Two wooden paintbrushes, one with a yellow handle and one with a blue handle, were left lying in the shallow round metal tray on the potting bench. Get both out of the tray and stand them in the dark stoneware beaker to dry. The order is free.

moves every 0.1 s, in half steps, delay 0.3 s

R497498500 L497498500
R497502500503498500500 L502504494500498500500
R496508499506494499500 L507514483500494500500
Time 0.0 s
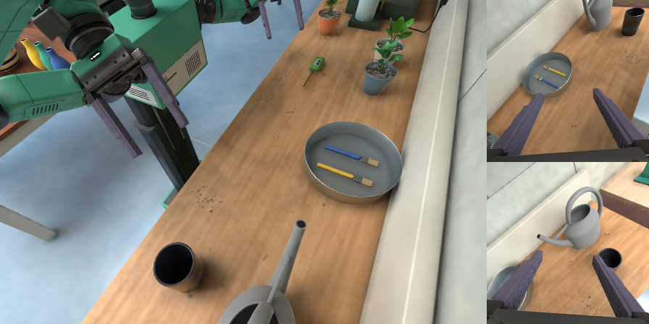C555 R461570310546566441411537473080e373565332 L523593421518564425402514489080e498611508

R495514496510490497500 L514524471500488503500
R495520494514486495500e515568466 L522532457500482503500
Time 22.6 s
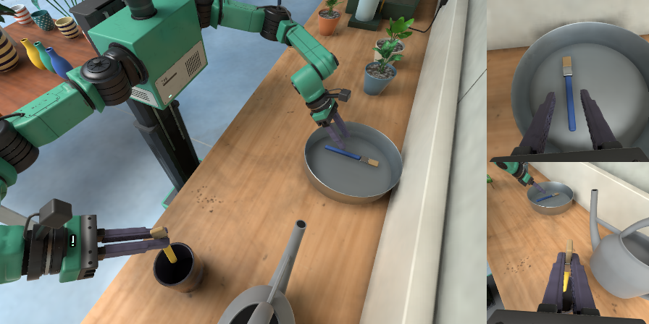C555 R456605284574562527534500406009e373586327 L568656370557575467450500414040e519605461

L499498502
hold
L499498502
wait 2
R499512502 L503506500
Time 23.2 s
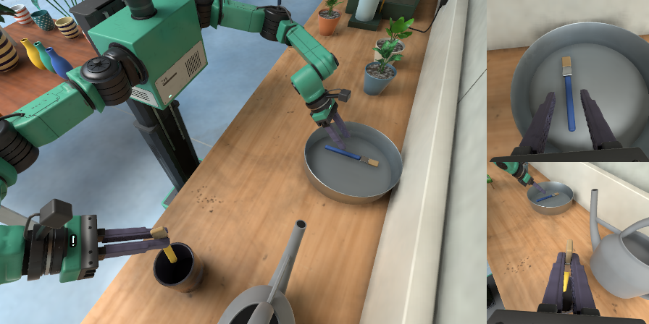C555 R456605284573562527534500406009e373586327 L568656370556575467450499414040e519605461

R499530502 L510516497
R499550504 L516528492500498500500
R498566503 L520536490
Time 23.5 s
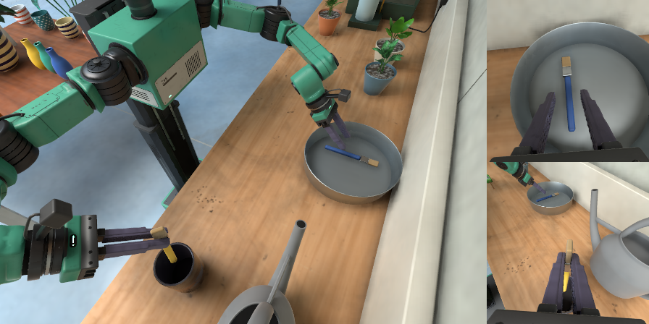C555 R456605284573562527534501406009e373586327 L568656370557575467450499414040e519605461

R499580502e496510502 L519536491
R499584502e500512500 L516530492e495506476
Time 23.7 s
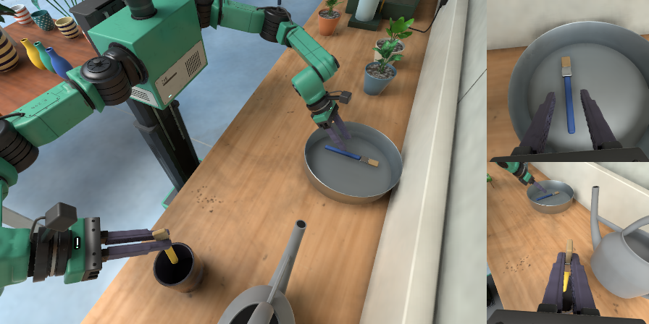C555 R456608284573562527534501406009e372586327 L569657369556575467450499414040e519606460

R498574503 L512522497
R496564505 L508516499
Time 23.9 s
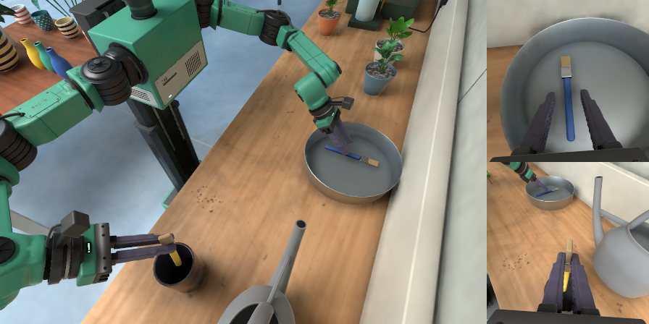C555 R456616284573562527534501406009e371586328 L572662368557576467450500413040e519607457

R498548506
R499530504
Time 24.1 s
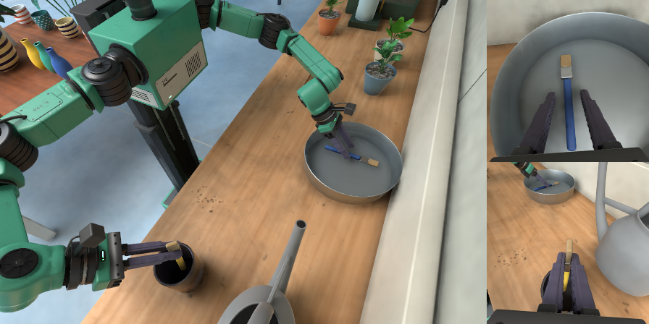C555 R456626284574562527534501406009e371588328 L574665366557576467450500413040e518608455

R499514502
hold
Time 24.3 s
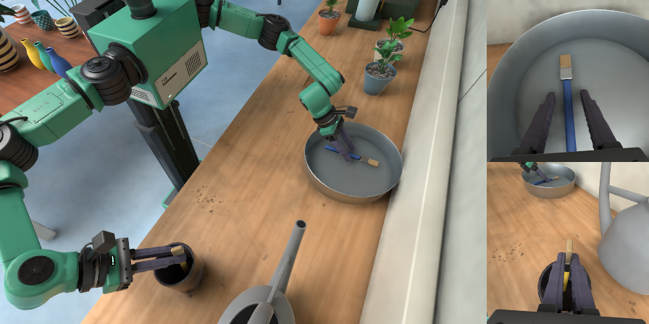C555 R456633284574562527534501406009e371588328 L575668366557576467450500413040e518608453

hold
R499496504500500500512 L499498502500500500460
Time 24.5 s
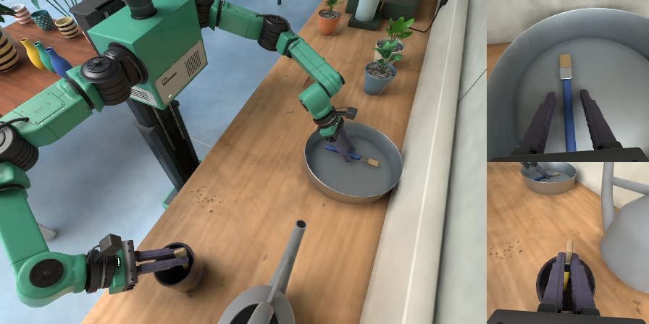C555 R456637284574562527534501406009e371588328 L575668366557576467450500413040e517609453

hold
hold
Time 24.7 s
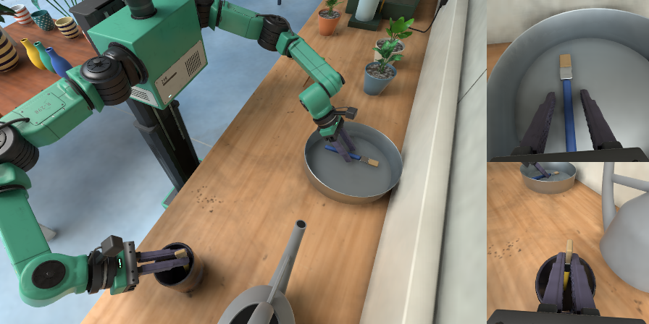C555 R456638284574562527534501406009e371588328 L575668366557576467450500413040e517609453

R499498502
L499498504
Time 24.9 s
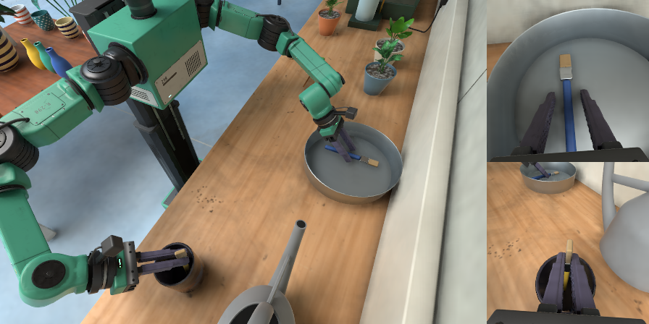C555 R456638284573562527534501406009e371588328 L575668366557576467450500413038e517609453

hold
hold
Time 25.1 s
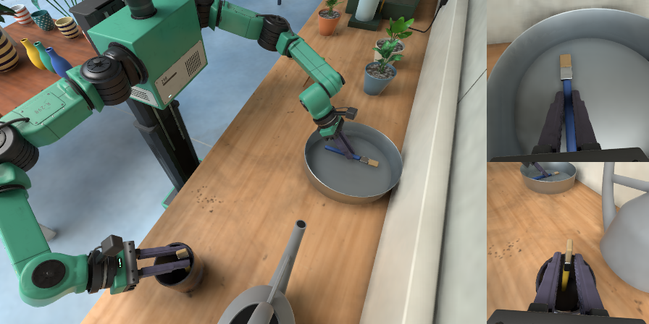C555 R456638284573562527534501406021e371588328 L575668366557576467450500413013e517609453

hold
R488488499 L496482502498502499500
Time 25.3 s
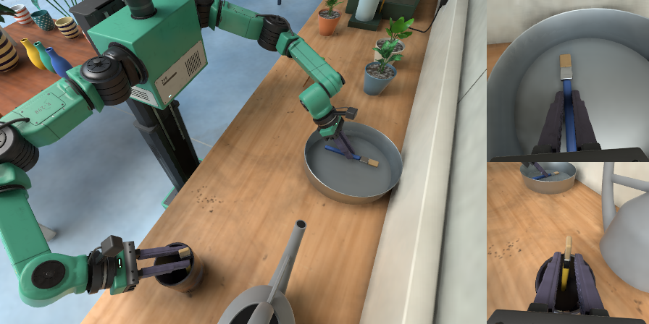C555 R456638284574562527534501406021e371588328 L575668366557576467450500413013e517609453

R475474494 L493462502497504500500
R466454492505504504500 L491438506496506502500
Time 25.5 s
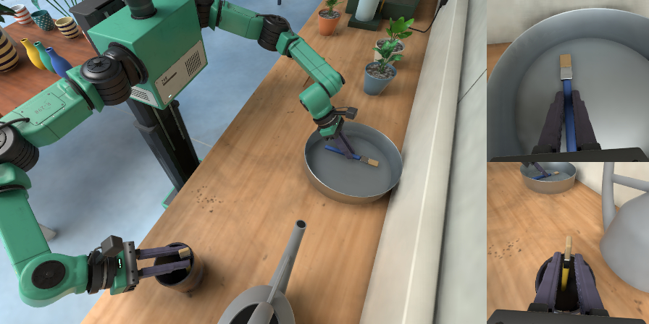C555 R456638284573562527534501406021e371588328 L575668366557576467450500413013e517609453

R468438494512508507500 L485418507493508502500
R480438503522512511500 L468410499492512504500
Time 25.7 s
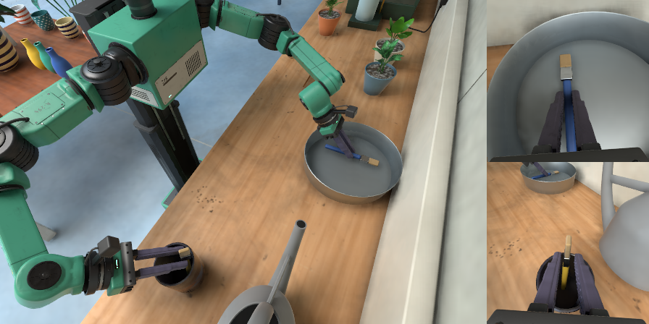C555 R454636283573562527534501406021e371588328 L574665366557575466449499414013e518608454

R496446512527514514500 L450412491489516505500
R506458519528514516500 L428432477486520505500
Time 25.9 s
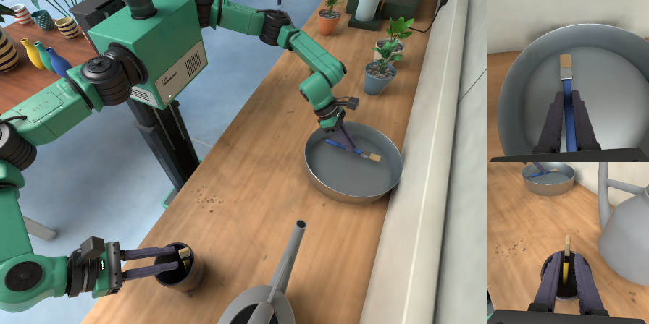C555 R451630282573563527531504405021e370587329 L573658366555575463447497415013e519606457

R511470525528516516500 L407454464485524507500
R513478529528516513500 L396468459482524507500
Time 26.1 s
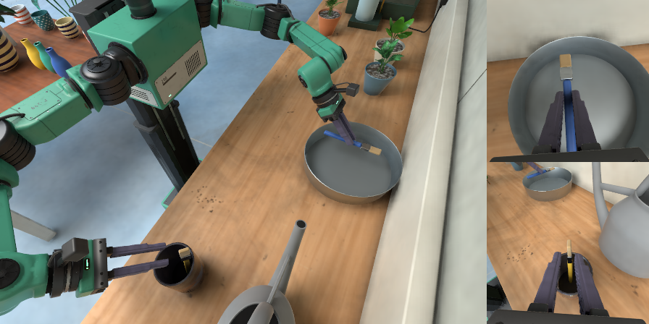C555 R449624283572564529526514404021e370587329 L569648366552574458443493418013e520603460

R514484532528516513519 L395476458482524507500
R517486535528516516500 L393478456482524507500
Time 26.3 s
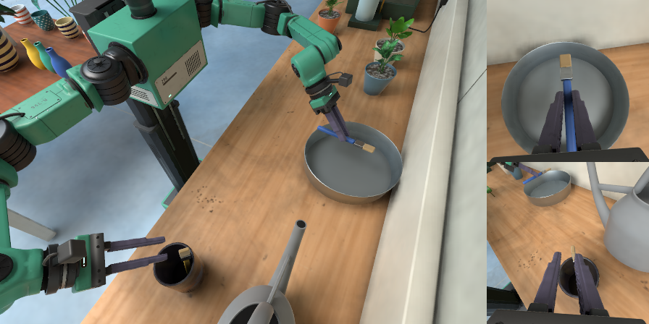C555 R450620285570564532519526405021e371586328 L560641362547573450437488423013e520602463

R520488537528516516500 L393478456482524507500
R520492537527516514500 L393478459484524505500
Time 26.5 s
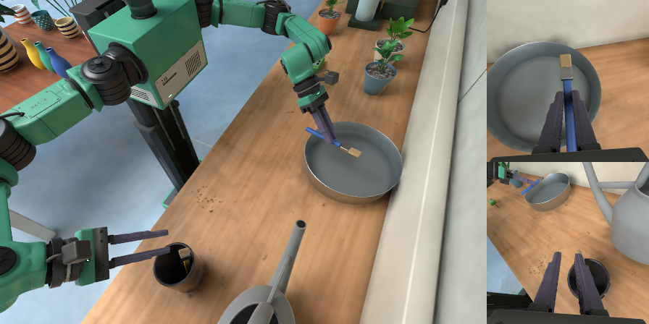C555 R452618288568564535512537408021e371586328 L549638358540570441431482430013e520603465

R520492534527516514500 L395478460484524505500e499506484
R518490536529516514500 L395476460482524507500
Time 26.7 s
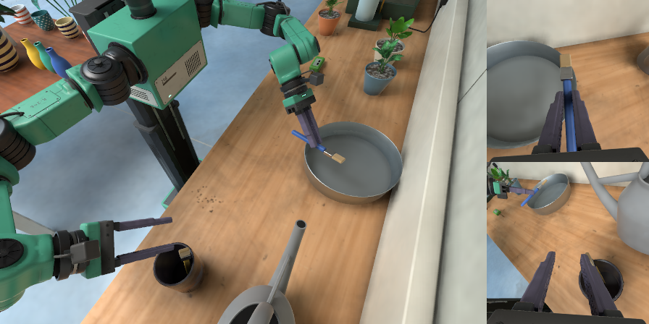C555 R454617291567564537503548412040e371585328 L537636353533567434425476438013e520604465

R520490537529516514500 L393476459482524507500
R518490536527518514500 L392476461484524505500
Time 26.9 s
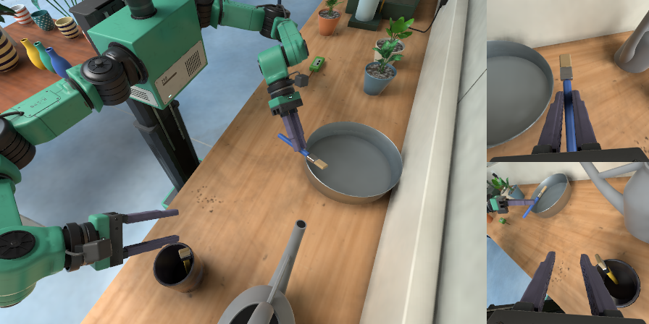C555 R456616295566564540495556418040e371585328 L525634348525564427421471447013e519605464

R518490536527516514500 L394476462484524505500
R518488536529516514500 L396476463482524507500
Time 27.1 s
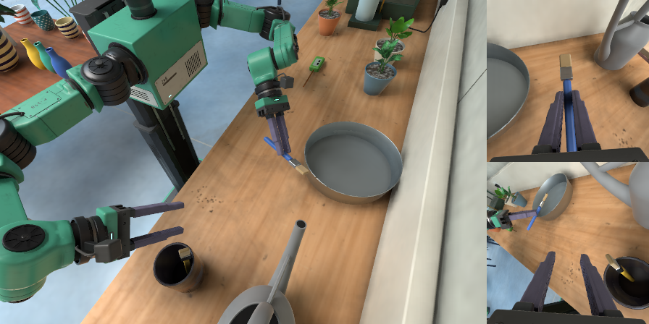C555 R459615299565563543487565425040e372585327 L513631344517559421417465456013e519606462

R521490535527516514500 L397476464482524507500
R519492531523514512500 L405480468484522505500
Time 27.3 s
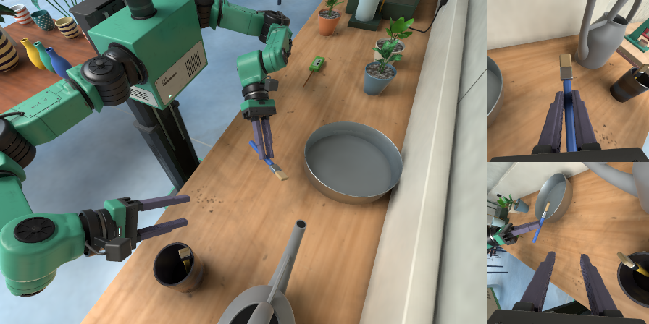C555 R461614302564562545478572434040e372585327 L501629339508555417414461466013e518608458

R514492528522512511500 L418482473486518505500
R509492521516510509500 L440486481490514503500e493502472
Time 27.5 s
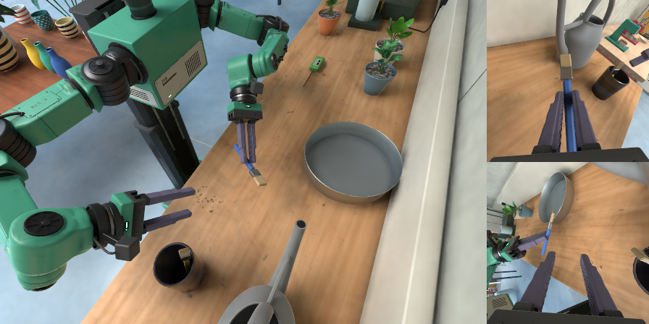C555 R463613306564560548470577444040e372585327 L490626335499549413413457477013e517610454

R505494516509506504500 L461488489493510502500
R503496510 L480492497
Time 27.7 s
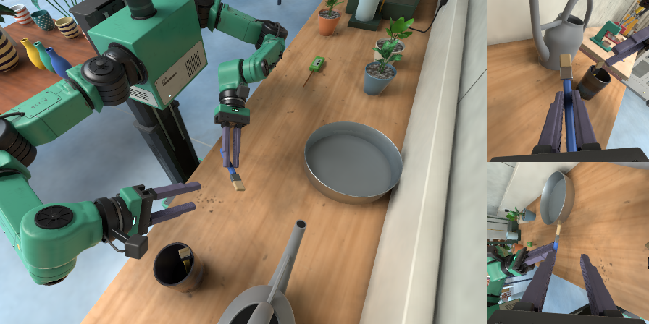C555 R465613309564559550464580453040e373585327 L479624331491544411412454486013e516612450

R501498506502500501500
hold
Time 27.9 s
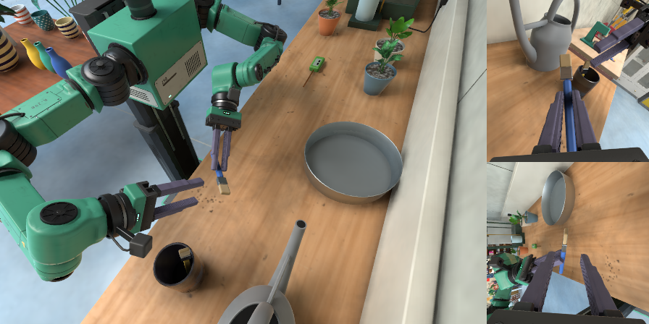C555 R466612311563558551460581458040e373585327 L474623329487542410412453491013e515612447

hold
hold
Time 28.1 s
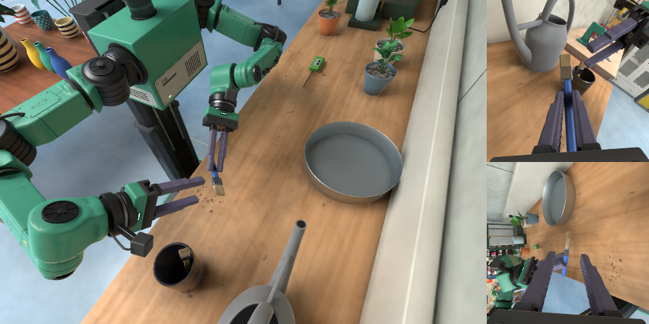C555 R467612311564557552459582460040e373585327 L472622329485541410412452493013e514612445

hold
hold
L499498504
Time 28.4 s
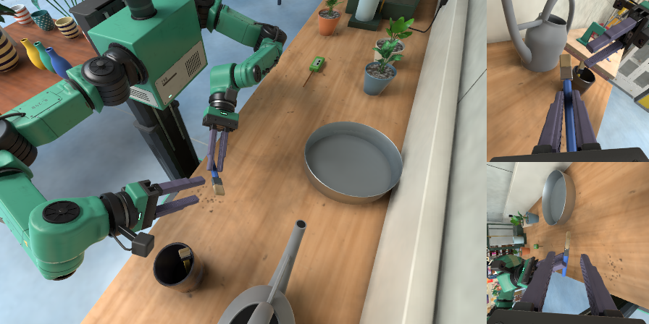C555 R467612311563557552459582460040e373585327 L472623329485541410412452493013e514612446

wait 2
R509506511
R519516521
R529526531
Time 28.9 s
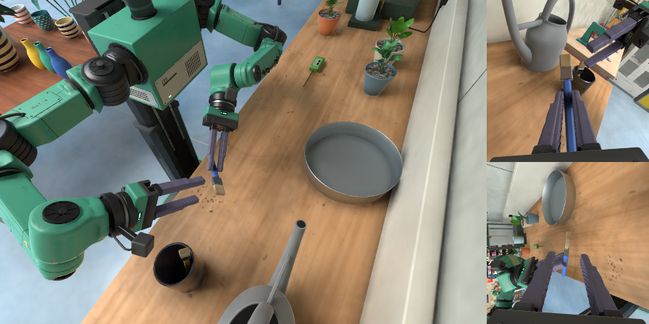C555 R467612311563557552459582460040e373585327 L472622329485541410412452493013e514612446

R536530536
R531526532
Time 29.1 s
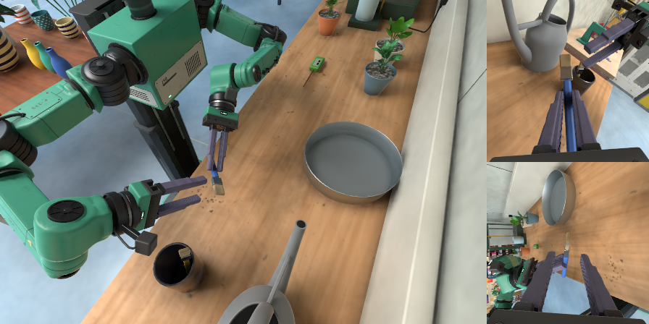C555 R468613313563557552459582460040e373585326 L472622329485541410412452493013e514612446

R521518523
R509508511
